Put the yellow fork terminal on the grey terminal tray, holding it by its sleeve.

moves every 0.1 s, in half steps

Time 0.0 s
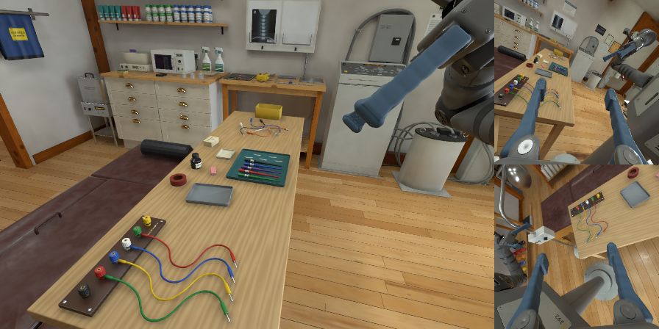C529 R536524328432573491529538588124e620530383 L468544265538507592590472466124e493592161

hold
R489510501
R470524503504500498500
R442546507506498497500
R417564511508498497500
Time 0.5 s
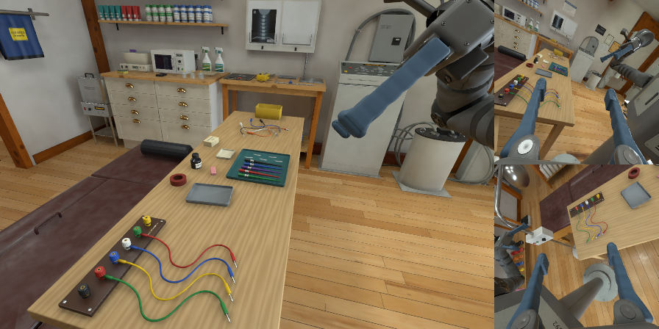C529 R533527328433574492529536589124e618531383 L468544265537507592590472466124e493592161

R399576513510498495500
R390582513511498497500
R386586515513498495500
R385586514514498497482
R382586514513498498500
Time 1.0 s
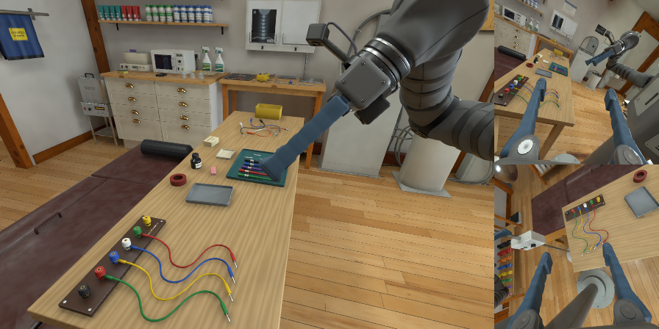C529 R512542331436577496529529591108e605536382 L468544265537507592590472466124e493592161

R382584514513498498480
R382584514511498497500
R382584514511496497480e421536474
R382586514511496497500
R383586515514498497480
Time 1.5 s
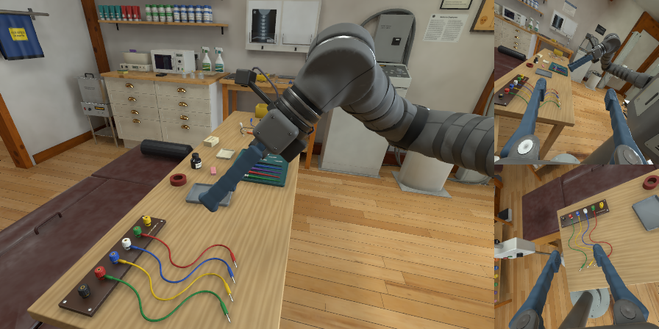C529 R487560334439579500527521594065e590542378 L468544265537507592590472466124e493592161

R383586515514498497500
R385588514514498497480e426510468
R385590514511498497500e426508465
R386590515513498498480e428498464
R389592515513498498500e426500459
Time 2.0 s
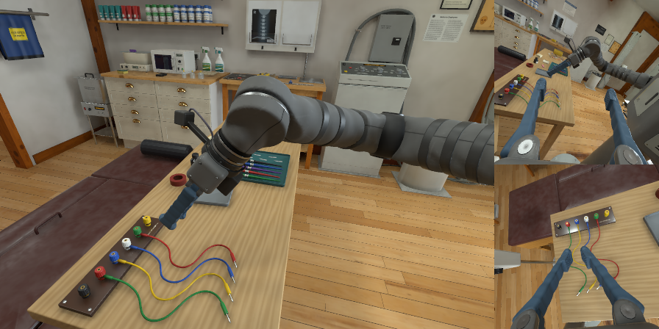C529 R465577337441581506526512596016e576545372 L468544265538507592590472466124e493592161

R390594516514498497500
R392596515514496497500e423506448
R394598515514496497500e422508443
R402598516513496498500
R412594517511498497500
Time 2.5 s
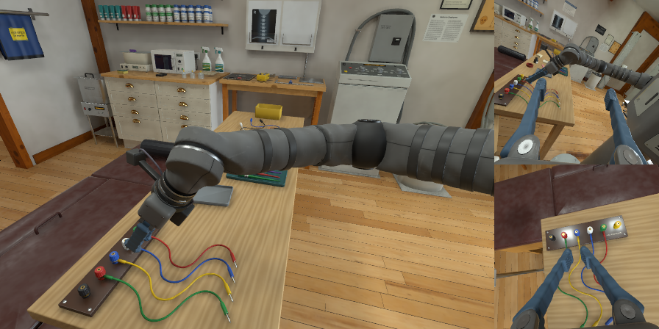C529 R444596339444582511524503597016e561546362 L468544265538507592590472466124e493592161

R428582513
R447564508506500500500
R466542504e476510473
hold
hold
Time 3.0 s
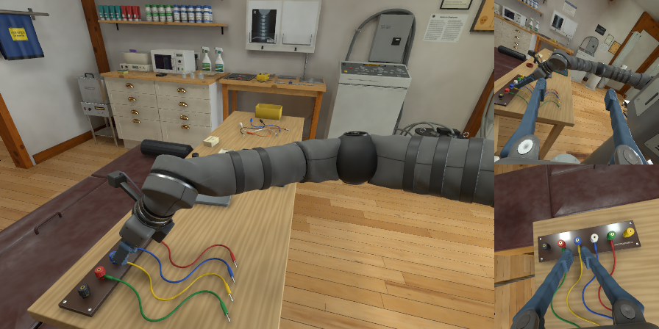C529 R436606341445582514524500597016e553549353 L468544265537507592590472466124e493592161

hold
R499500501
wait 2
R497506503
R493516505
R488526508
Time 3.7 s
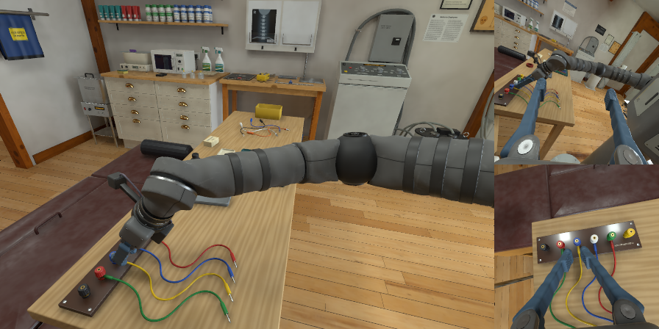C529 R435607341444582514524500597016e552549353 L468544265537507592590472466124e493592161

R485532508500498500500
R485532511
R488528508
R490524505
R492522503
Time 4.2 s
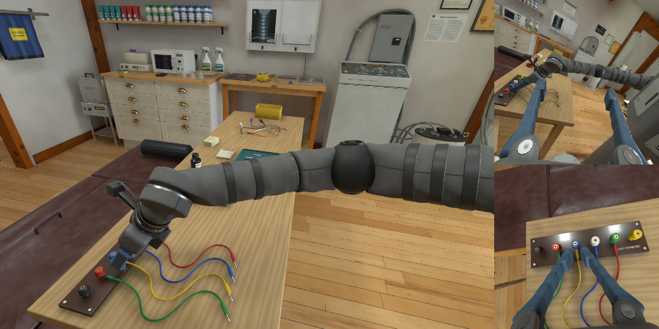C529 R432613343444582513523500597016e550552350 L468544265537507592590472466124e493592161

R494516503
R496510502
hold
R497504500500500500484
hold
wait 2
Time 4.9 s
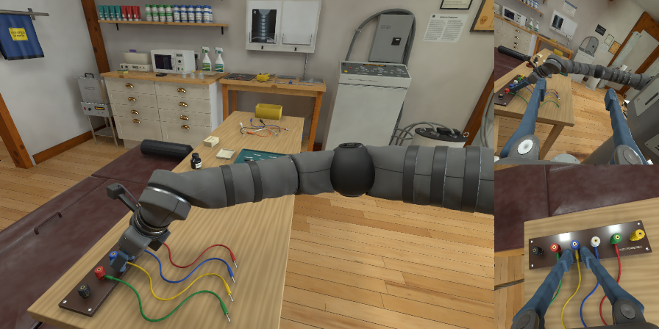C529 R432614343444582513523500597016e550553349 L468544265538507592590472466124e493592161

hold
R500502500
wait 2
R501502499
R510500498
R521498495
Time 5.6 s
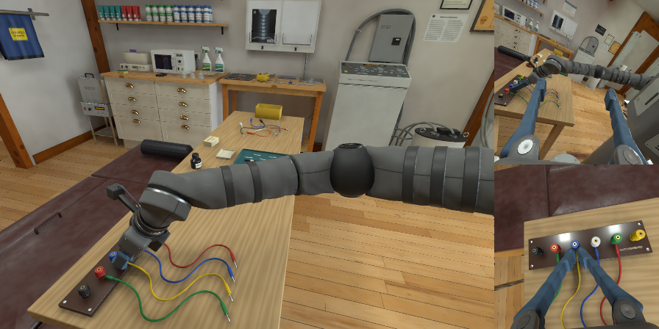C529 R432615343444582513523500597004e550553349 L468544265537507592590472466124e493592161

R529498494
R532496494
R529490494
R528480496500502500500
R526456502500504500500
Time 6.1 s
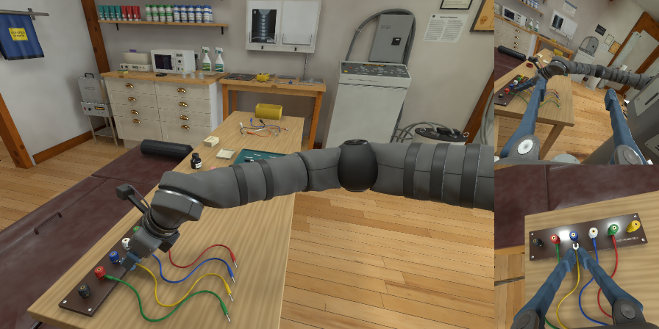C529 R437613342444582513523500597004e555553354 L468544265538507592590472466124e493592161

R526430510500508500500
R529406521499510499500
R536394535499514499500
R539406552499520499500
R541428565499530499500e524438533
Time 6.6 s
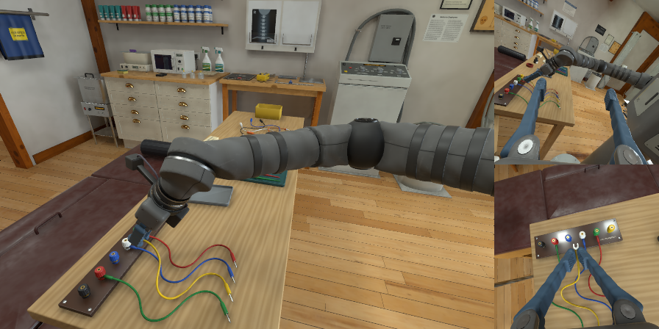C529 R444597346445582517531500595004e559543361 L468544265538507592590472466124e493592161

R545456579500540497500e521442527
R547474591500548497500e521448525
R551488604500552497500e521446522
R555496615499552499500e522456520
R556500619499554499500
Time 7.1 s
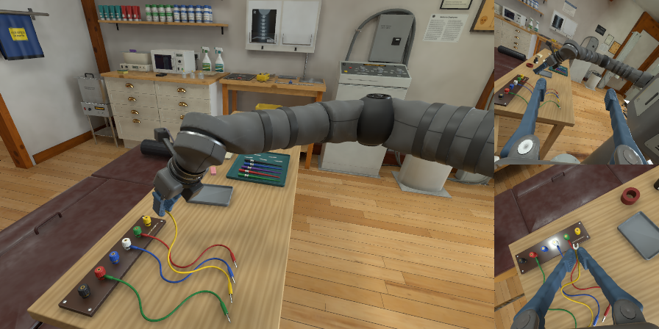C529 R453591364453582532557500582004e563533366 L468544265537507592590472466124e493592161

R558500621499554499500e521466516
R558502621500554497500e516464512
R556500619500554497500
R553506611500554497500
R547512600499552499500
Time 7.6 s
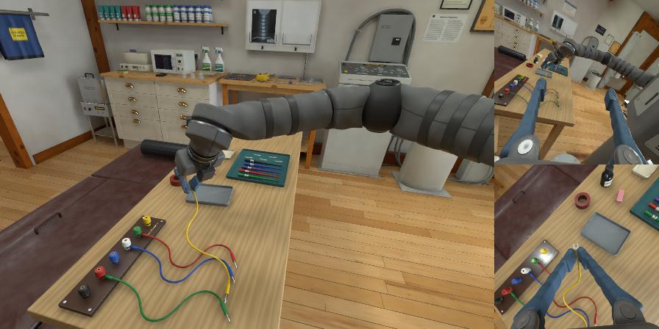C529 R464592387468583545583501556004e567528368 L468544265537507592590472466124e493592161

R541530592501544499500e491498495
R535548589501536499500e491508495
R528570585501526499500
R520586578500520500500
R514584559500514500500
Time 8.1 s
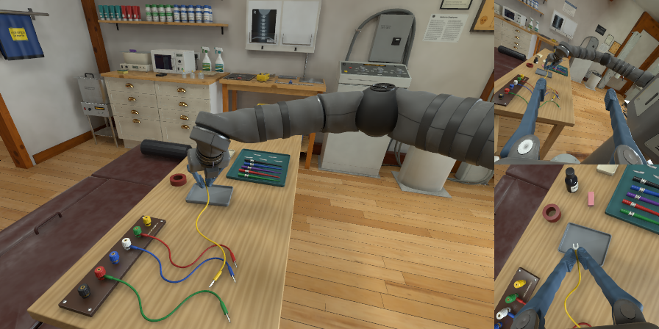C529 R470601404481584551594500535004e565531367 L468544265537507592590472466124e493592161

R508570542
R504544525501506501500
hold
hold
R500502500500500500500
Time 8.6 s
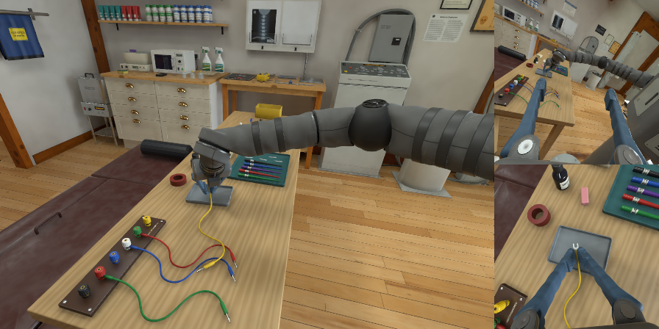C529 R471610410483583552595500531004e563537365 L468544265537507592590472466124e493592161

R500502500
hold
R500500503
R501500514500502500500
R501504525
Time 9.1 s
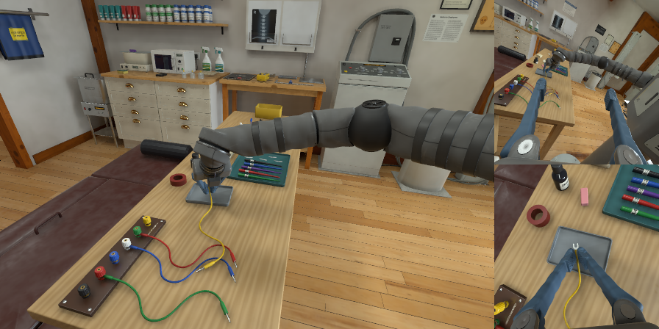C529 R472610411483584552595500530004e563537365 L468544265537507592590472466124e493592161

R503512527
R502520521501502501500
R502526513
R500526506501502501514
R500520503500500500500
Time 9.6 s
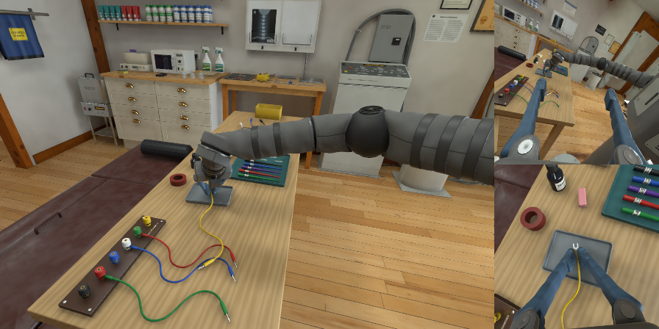C529 R472614414484583553596500529005e562540364 L468544265537507592590472466124e493592161

hold
hold
hold
hold
hold
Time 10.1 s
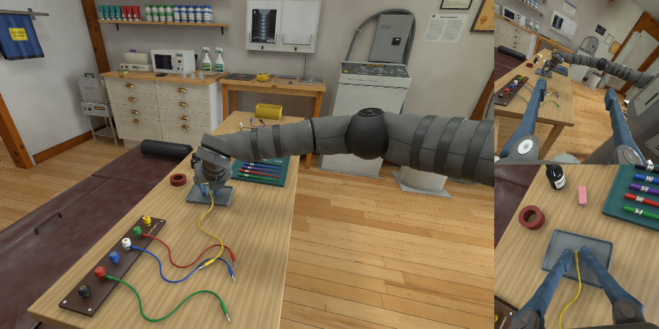C529 R472615414484583553596500530020e562541364 L468544265537507592590472466124e493592161

R501484496500500500503
R502466491500500500510
R506442484500498500500
R512426475500496500528
R519408461500488500500
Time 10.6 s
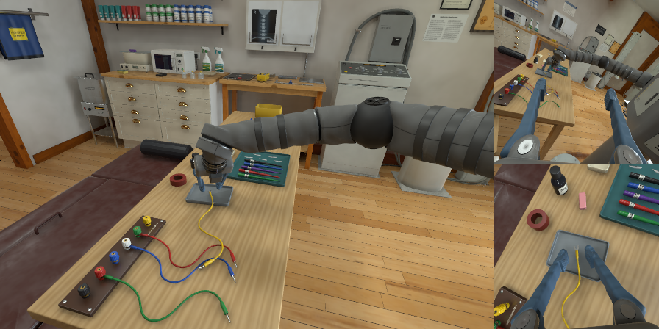C529 R473607412483583553595500531047e564536366 L468544265538507592590472466124e493592161

R527398449499480499528
R533394440499474499500
R534398439497472497507
R530414446499476499500
R524436459499482499500
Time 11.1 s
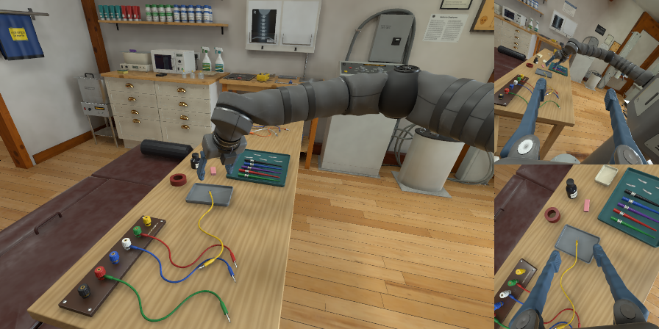C529 R479588401475583549589500546070e576522374 L468544265538507592590472466124e493592161

R514462475
R508480488499494499500
hold
hold
hold
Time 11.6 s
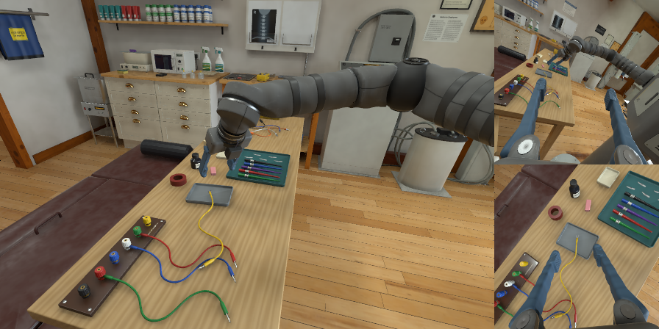C529 R480584399473584548587500549070e580519375 L468544265537507592590472466124e493592161

hold
hold
hold
hold
hold
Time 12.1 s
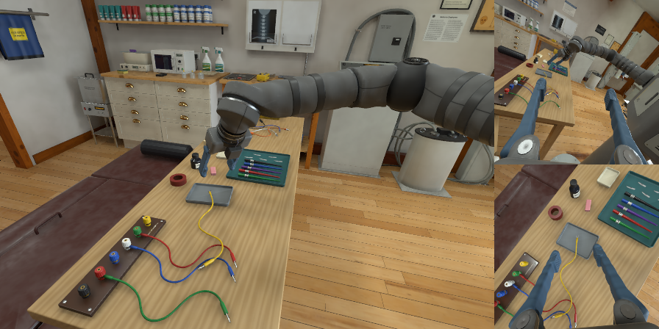C529 R480584399473584548587500549070e580519375 L468544265537507592590472466124e493592161

hold
hold
hold
hold
hold
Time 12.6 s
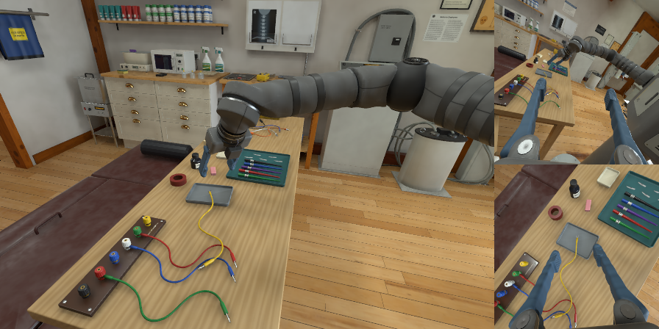C529 R480584399473584548587500549070e580519375 L468544265537507592590472466124e493592161

done
